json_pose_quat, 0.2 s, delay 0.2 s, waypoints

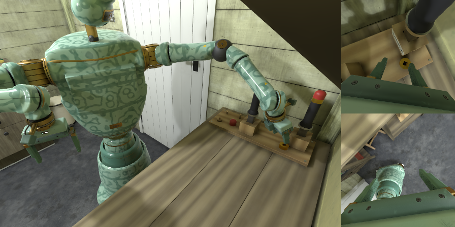R 360 -202 929, 0 0 -100, 0 -100 0, 110. L 548 641 844, 10 45 -89, 97 -22 -1, 58. Base. Camera 911 -8 1354, -78 31 -54, 39 92 -4
{"right": {"position": [0.360, -0.202, 0.929], "rotation": [0.000, -1.000, -0.001, 0.000], "gripper": 0.110}, "left": {"position": [0.548, 0.641, 0.844], "rotation": [0.150, -0.760, -0.605, -0.184], "gripper": 0.058}, "base": [0.000, 0.000, 0.000]}

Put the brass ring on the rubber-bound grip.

{"right": {"position": [0.360, -0.203, 0.929], "rotation": [0.000, -1.000, 0.000, 0.000]}, "left": {"position": [0.567, 0.645, 0.840], "rotation": [0.128, -0.791, -0.571, -0.179]}}
